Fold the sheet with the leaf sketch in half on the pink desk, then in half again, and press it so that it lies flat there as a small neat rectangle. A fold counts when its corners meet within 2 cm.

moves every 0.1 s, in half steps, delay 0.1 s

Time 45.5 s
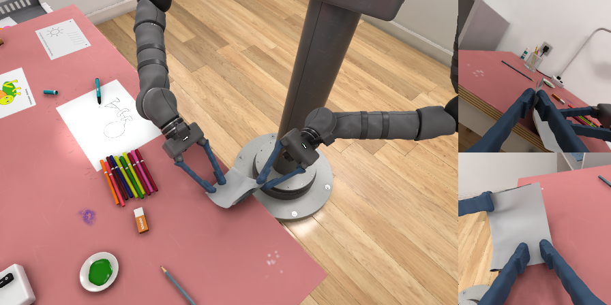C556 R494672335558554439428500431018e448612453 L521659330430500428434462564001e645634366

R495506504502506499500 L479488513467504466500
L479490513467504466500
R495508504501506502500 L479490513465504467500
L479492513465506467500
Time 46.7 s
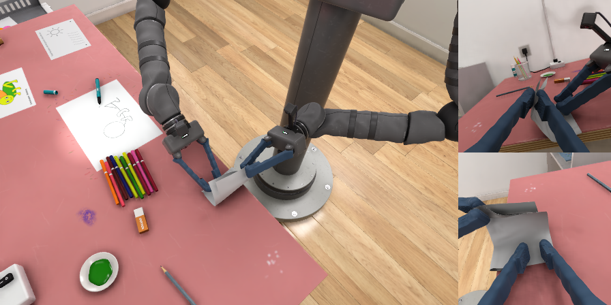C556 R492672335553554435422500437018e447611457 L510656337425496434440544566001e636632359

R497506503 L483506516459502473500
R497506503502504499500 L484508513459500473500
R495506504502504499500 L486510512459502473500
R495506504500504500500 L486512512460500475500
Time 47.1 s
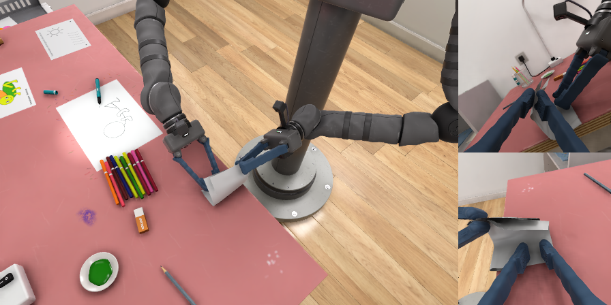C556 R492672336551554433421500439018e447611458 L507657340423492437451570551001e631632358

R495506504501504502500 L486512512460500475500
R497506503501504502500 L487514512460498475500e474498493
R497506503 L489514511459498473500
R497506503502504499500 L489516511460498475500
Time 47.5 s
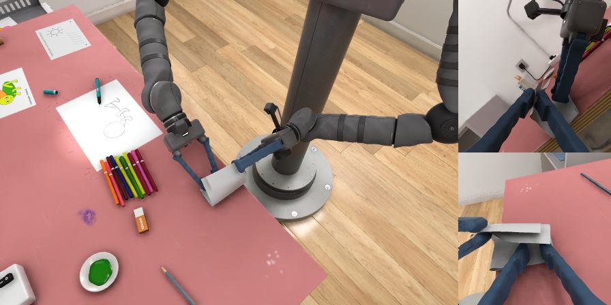C556 R491672336550554432419500441018e447611458 L505659342422489438460585534001e628632357

L489518511460498475500
L492518507460496475500
R499506503 L493518505460496475500
L493518505458494476500
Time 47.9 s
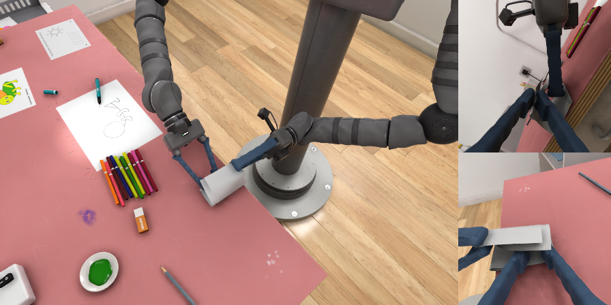C556 R491672336549554432419500442018e447611459 L504662344421485440475596509001e624632357

R499506503500502500500 L494522507458494476500
L494528507458494476500
L493532509460492475500
L494532507460492475500
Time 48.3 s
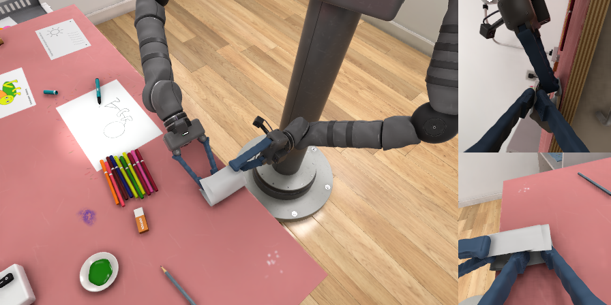C556 R491672336548554431418500443018e447611459 L503666345421481441487598486001e621633358

L496528506462492476500
L498518501472494485500
hold
hold
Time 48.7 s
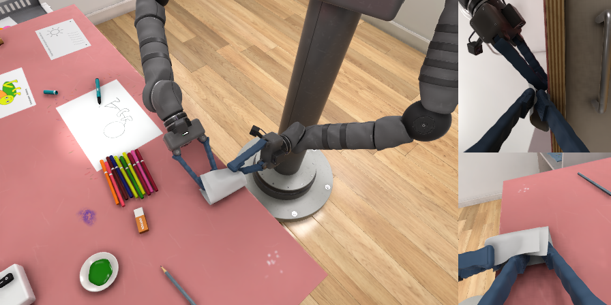C556 R491672336548554431418500443018e447611459 L502669346421478442499594466001e617634360

L500508500501500497500
hold
hold
hold
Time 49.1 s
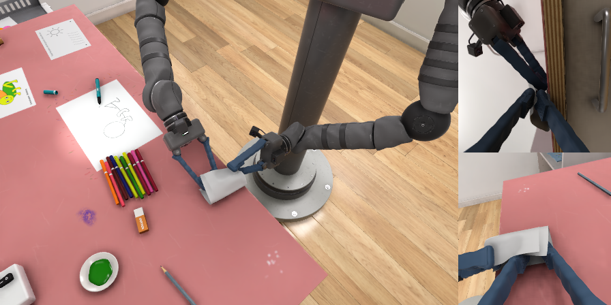C556 R491672336548554431418500443018e447611459 L502669346422478442500594465001e617634361

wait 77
R495498509
R488488518
R467474546503498503500
R452454567504496505510
R453426566506496504500
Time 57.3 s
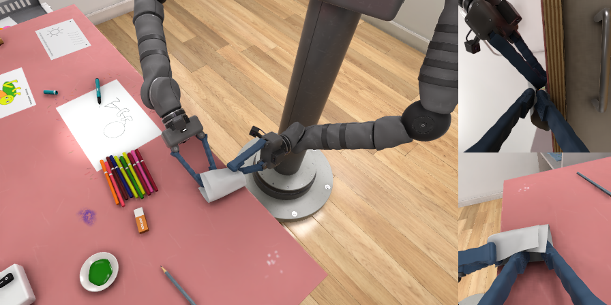C556 R489671339548555431418500443018e445609462 L502669346421478442500594465001e617634361

R474402543506494504500
R510398503508494503500
R542416470509494505500
R564466444509494505500
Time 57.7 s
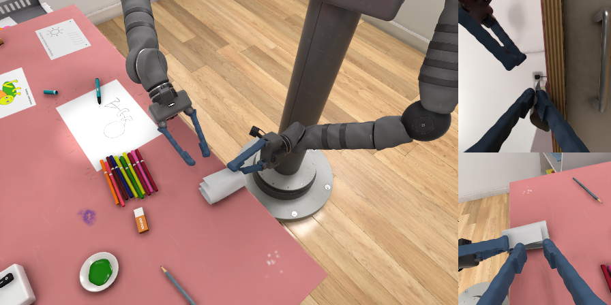C556 R483656347548558435420500441028e438598469 L502669346421478442500594465001e617634361

R570520433506494504500
R557570432506494504500
R542594438506496504500
R525588449
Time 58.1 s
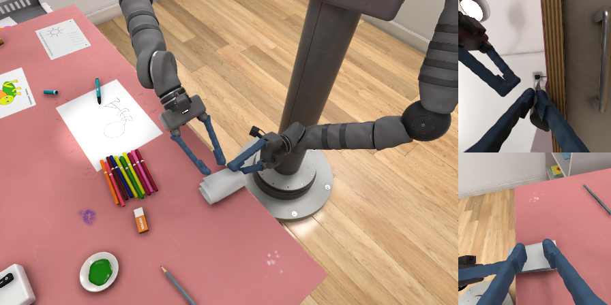C556 R494656337549562439422500438028e440599456 L502669346421478442500594465001e617634361

R517566461
R507536475
hold
hold
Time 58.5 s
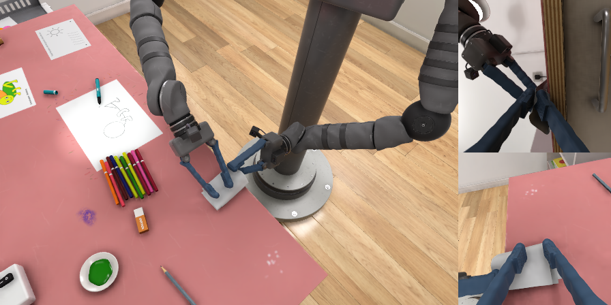C556 R497668330549564441422501437028e446605447 L502669346421478442500594465001e617634360

hold
hold
R505502491
R510502483
R514508475
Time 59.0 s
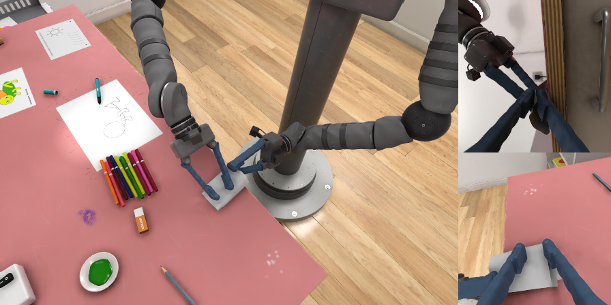C556 R498668329548564441422500437028e446606446 L502669346421479442500594465001e617634360

R514516475
R511522480
R509526485 L501506497502500499513
R505520491 L503498497
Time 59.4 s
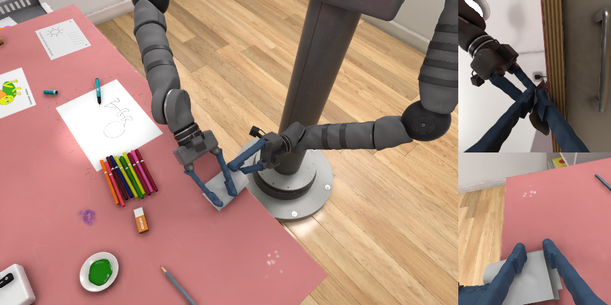C556 R500670325549564441422500437028e449607442 L502669346421478442500594465001e617634361

L504492494
L502490495
hold
hold
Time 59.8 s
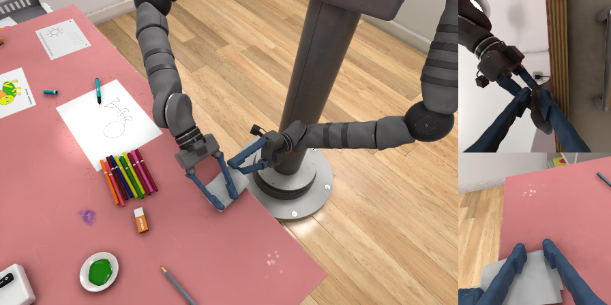C556 R501672324549564441422501437028e450608441 L503668346421479442500594466014e618634359

hold
hold
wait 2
L520508511
R498508501 L535510523502500499500
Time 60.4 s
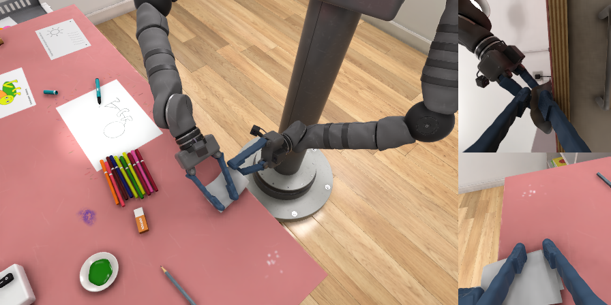C556 R501672324549564440422501437028e450608441 L503668345421479442500594466014e618633359

R486508493501502502500 L535500523512498493500e537494491
R474508484501506502500 L518482512524496486500
R462506476501508502500 L504472499532494478500
R458506476501510502500 L498468490536494477486
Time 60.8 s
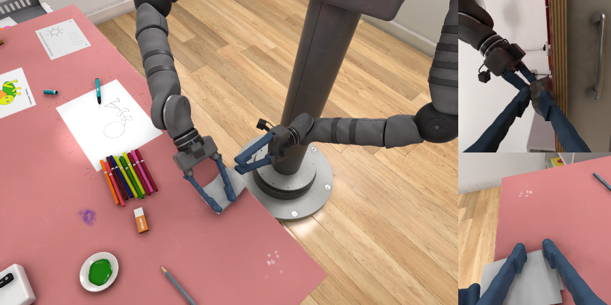C556 R498672322548564440421501438028e450608440 L507667348421488439506596474014e623633358

R456506477499510503500 L497472482536494477500
R459506478498508501500 L496478474536494477500
R470506484500506500500 L496486469536496477500
L495490465537496474500e498462453
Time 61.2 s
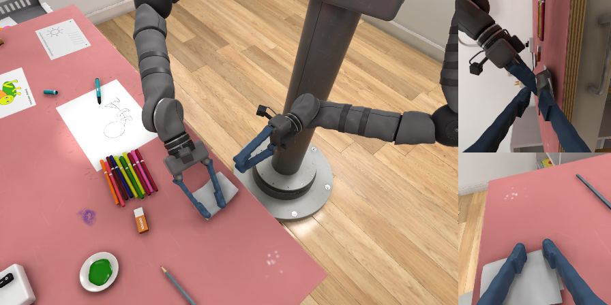C556 R492672318545564437418500442028e451608439 L507663345424513436520598495008e628629353

R492506497501502502500 L494494464538494476500e486452445
L494496464537494474500e475444439
L496498463537494474500e471438438
L496498463537494474500e468432437
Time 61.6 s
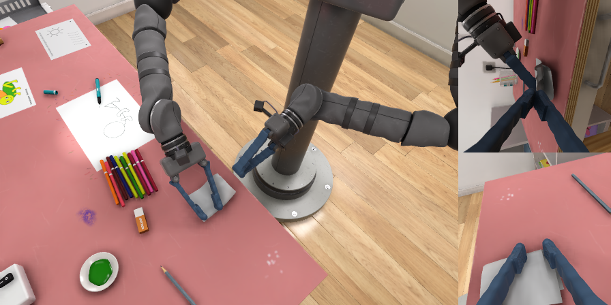C556 R491672318544564437418501443028e451608438 L506661339429537440534593517000e627622345

L497498465537494474500e466426438
L497498467536494477500e466424443
L499498477526496483500e475442460
hold
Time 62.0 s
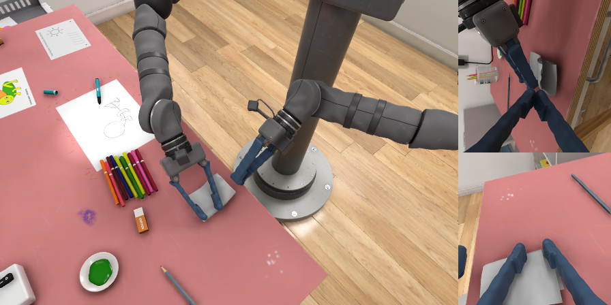C556 R491672318544564437418501443028e451608438 L505661333438558447545582536000e621610334

hold
hold
hold
L485504489e479486491
L470510480e464472485
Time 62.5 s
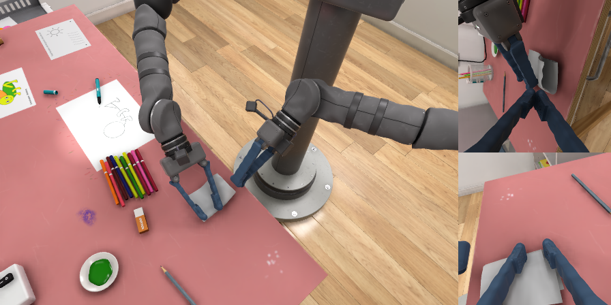C556 R491672318544564437418500443028e451608438 L505661332440561449547579539000e620606331

L466522475e454466482
L473534481e456470487
L486544486e464476491
L493546492e469482493
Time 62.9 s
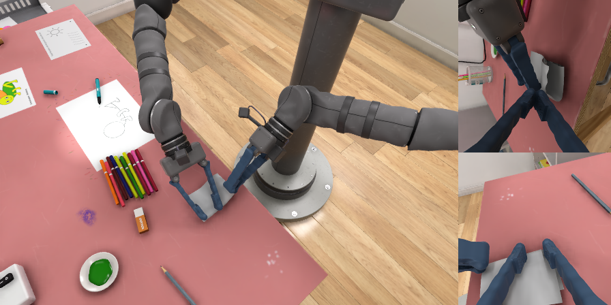C556 R491672318544564437418500443028e451608438 L501664329440561449547579539000e614601329

L500548494e478494500
L501546497
L502534499
hold
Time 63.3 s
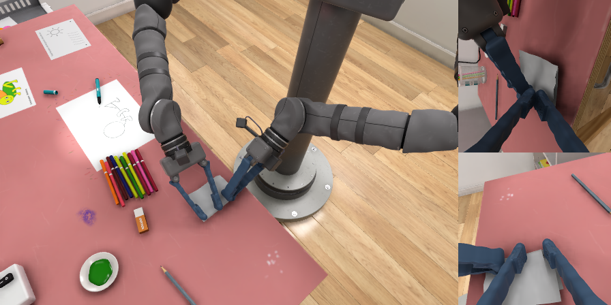C556 R491672318544564437418500443028e451607438 L500671327439561449547579539000e610599329

hold
hold
R498492501
R501476502500500500490
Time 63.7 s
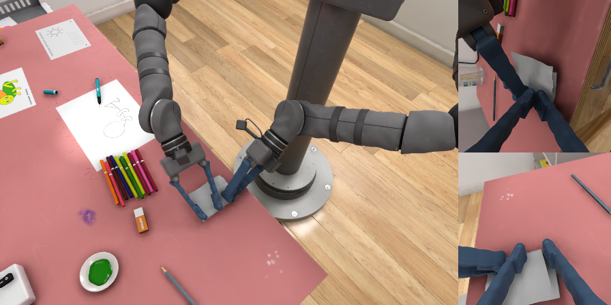C556 R490672318544564437418500443028e451608438 L500673328439561449547579539000e609600329

R508468503500496500490
R516470507500490500486
R515484505500490500500
R512496502500492500500
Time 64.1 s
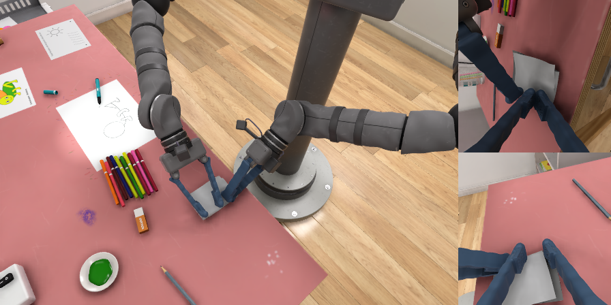C556 R492668318545564438419500442023e450606438 L500673328439561449547579539000e609600329

R506510498
R503520497
R501532497500498500500
R501534497
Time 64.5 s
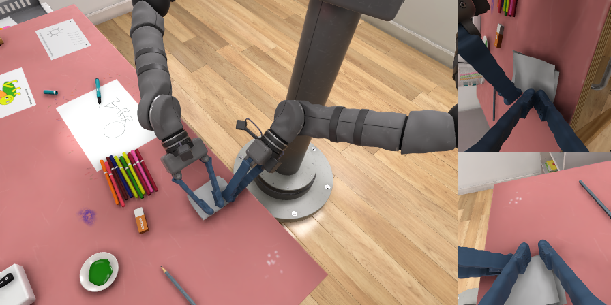C556 R493669318547564439421500439014e450606438 L500673328439561449547579539000e609600329

R502526499
R502514499
hold
hold
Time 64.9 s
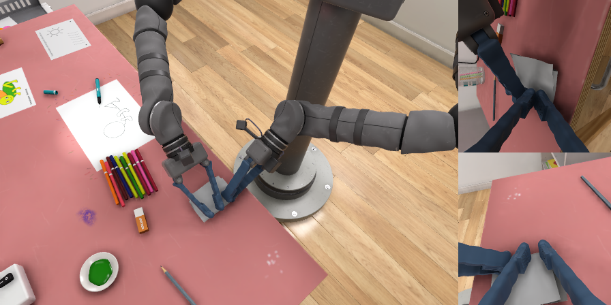C556 R493672318548564439421500438014e452608437 L500673328439561449547579539000e609600329

hold
R497476497
R490446497 L502506499
R477422507 L502486499
R467420524 L504466500
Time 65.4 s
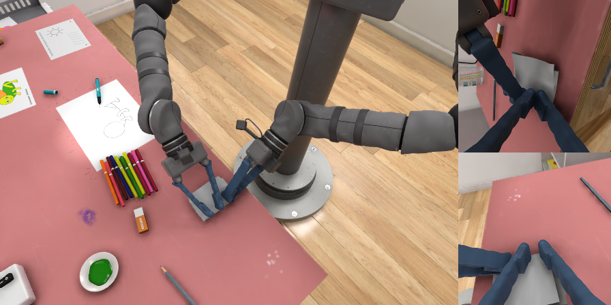C556 R493669318547564440421500438014e451606437 L500673328439561449547579539000e609600329

R459426536 L514468507
R456426539 L523488514
R456428539 L523520514
R457432537 L514538507
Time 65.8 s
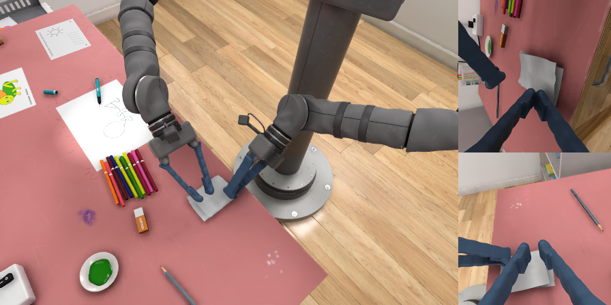C556 R486656322547564439421500438014e443599443 L502669329439561449547579540000e611598328

R470452527 L505534502
hold
hold
hold
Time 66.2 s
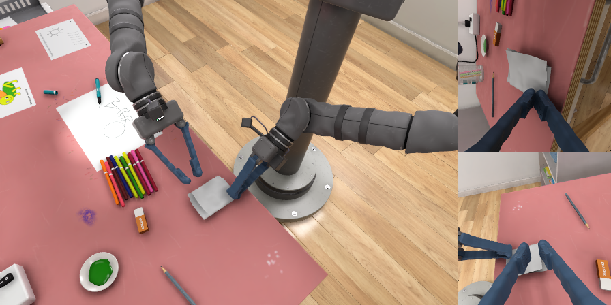C556 R481647328547564440421500438014e439594449 L503673330439561449547579539000e612601329

hold
hold
L501478502
R499500498500500500540 L506450504
R500500500500500500540 L529436525
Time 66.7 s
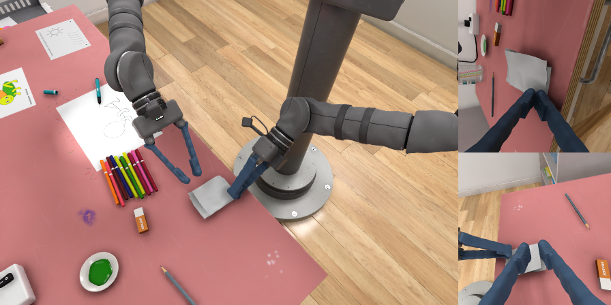C556 R481647328548564440421500438014e439594449 L504672330439561449547579540000e612600329

R500500500500500500540 L558446548500500500540
R500500500500500500540 L580462569500500500540
R500500500500500500540 L582468570500498500540
R500500500500500500539 L559478550500498500540
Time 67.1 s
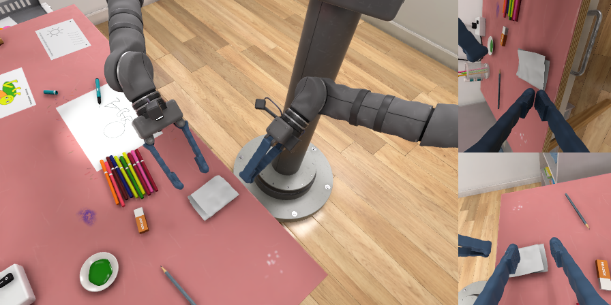C556 R481647327548564440421500438054e439594449 L515662339439561449547579540023e621599328

L532488526500500500540
L509496507500500500529
hold
hold
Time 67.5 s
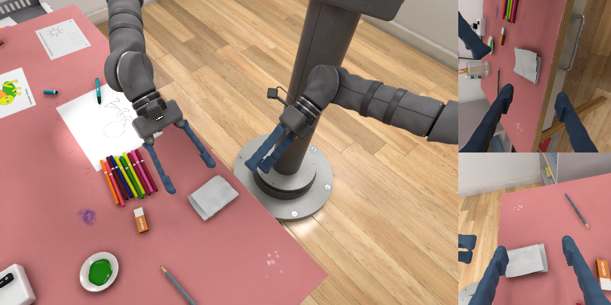C556 R481647328548564440421500438090e439594449 L519660343439561449547579540070e624600328

hold
hold
hold
hold
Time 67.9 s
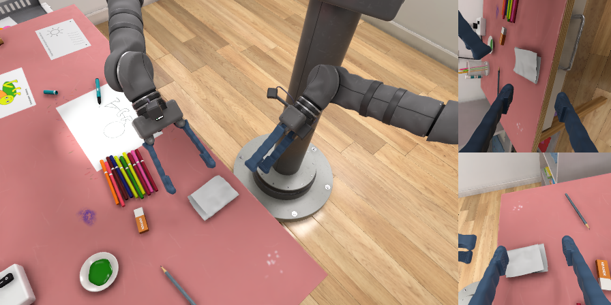C556 R481647328548564440421500438090e439594449 L519660343440561449547579540070e624600328

hold
hold
hold
hold
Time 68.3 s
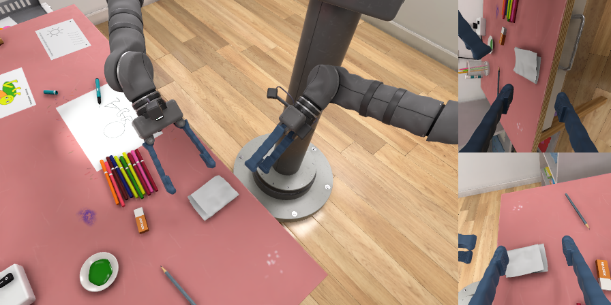C556 R481647328548564440421500438090e439594449 L519660343440561449547579540070e624600328

done
